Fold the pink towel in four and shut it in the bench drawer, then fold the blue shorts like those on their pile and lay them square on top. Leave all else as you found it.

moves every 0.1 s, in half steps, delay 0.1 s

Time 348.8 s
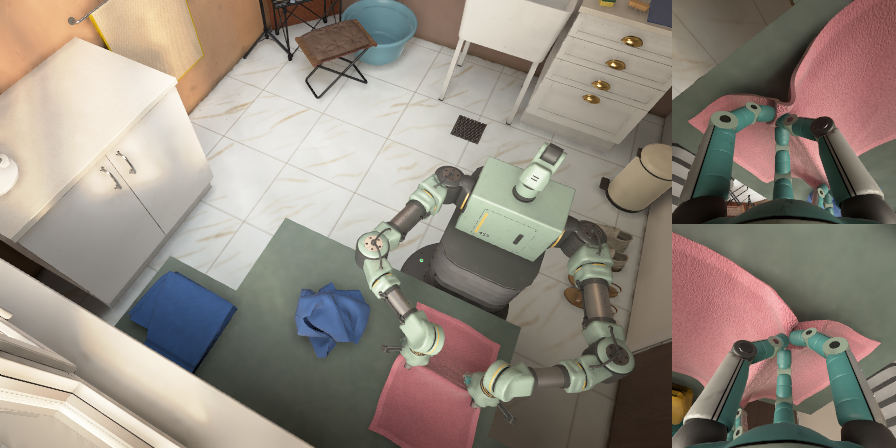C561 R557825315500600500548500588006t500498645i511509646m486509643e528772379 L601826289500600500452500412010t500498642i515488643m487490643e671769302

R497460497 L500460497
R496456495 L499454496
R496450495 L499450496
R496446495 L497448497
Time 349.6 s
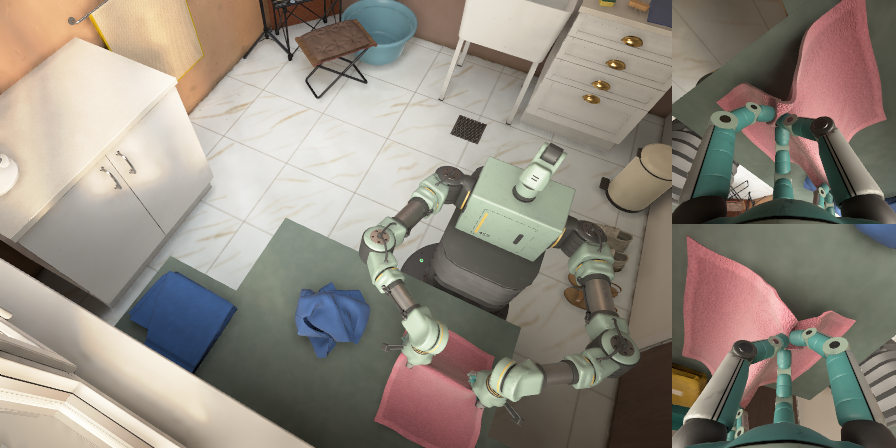C561 R556810313500600500548500588006t500498645i511509646m486509643e531761378 L600811287500600500453500412010t500498642i515488643m487490643e669759304

R498436494 L499436496
R495434494 L497436497
R495436494 L497436497
R495436494 L497436497
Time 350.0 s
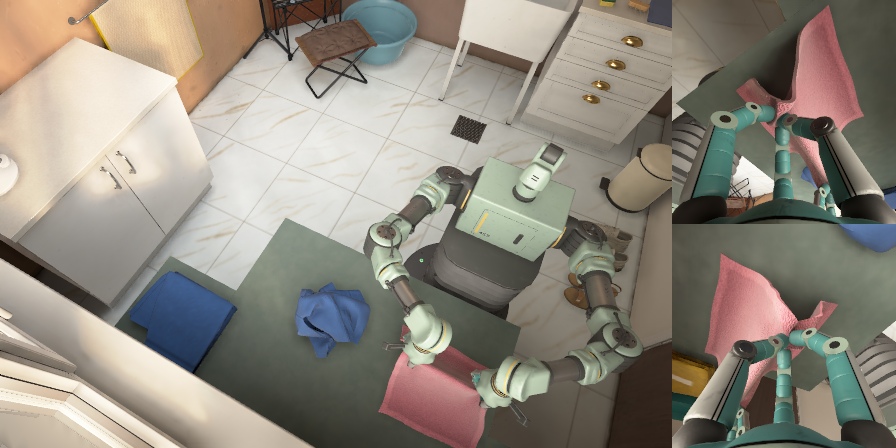C561 R555801311500600500548500588006t500498645i511509646m486509643e534754377 L600801286500600500452500412010t500498642i515488643m487490643e667752307

R498438494 L499438496
R496440495 L499438496
R498442494 L499440496
R496442495 L497444497
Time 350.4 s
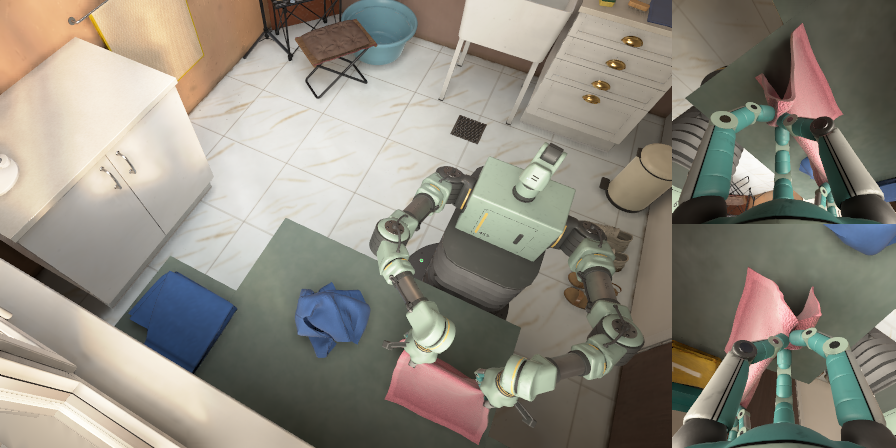C561 R555791310500600500548500588006t500498645i511509646m486509643e538747377 L599791285500600500453500412010t500498642i515488643m487490643e664746310

R496446495 L499446498
R497448497 L500450497
R497454497 L499454498
R499458498 L499458498
